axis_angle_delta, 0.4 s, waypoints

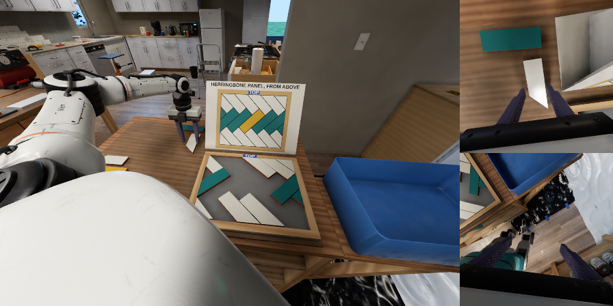R 300 -223 308, 0 0 -100, 0 -100 0, 128. L 407 616 41, -1 0 -100, 64 -77 0, 59. Base. Head 46 42. Camera 128 60 493, 52 53 -67, 72 -70 0

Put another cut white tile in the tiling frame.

right position: 0.0 0.0 0.0
left position: 0.2 -0.2 -0.8; rotation: 0.57 -0.78 0.27 0.4
base: 0.0 0.0 0.0
